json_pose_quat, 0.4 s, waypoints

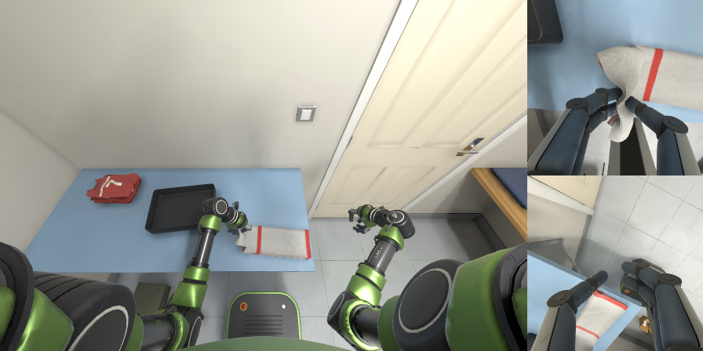R 445 -414 982, 13 5 -99, -86 -50 -14, 19, tips 0 -19 145, 12 17 146, -12 17 147. L 416 116 965, 1 5 -100, -2 -100 -5, 1, tips 0 20 143, 12 1 144, -12 2 144. Base. Head 0 54. Camera 106 -1 1820, 59 0 -81, 0 -100 0
{"right": {"position": [0.445, -0.414, 0.982], "rotation": [0.054, -0.865, 0.498, -0.044], "gripper": 0.019, "thumb": [0.000, -0.019, 0.145], "index": [0.012, 0.017, 0.146], "middle": [-0.012, 0.017, 0.147]}, "left": {"position": [0.416, 0.116, 0.965], "rotation": [0.025, -1.000, 0.009, -0.003], "gripper": 0.001, "thumb": [0.000, 0.020, 0.143], "index": [0.012, 0.001, 0.144], "middle": [-0.012, 0.002, 0.144]}, "base": [0.000, 0.000, 0.000], "head": [0.001, 0.943]}

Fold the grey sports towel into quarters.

{"right": {"gripper": 0.018, "thumb": [0.000, -0.019, 0.146], "index": [0.012, 0.017, 0.147], "middle": [-0.012, 0.018, 0.147]}, "left": {"position": [0.411, 0.055, 0.981], "rotation": [0.056, -0.998, 0.016, -0.006], "gripper": 0.000, "thumb": [0.000, -0.004, 0.132], "index": [0.012, 0.020, 0.133], "middle": [-0.012, 0.019, 0.133]}}
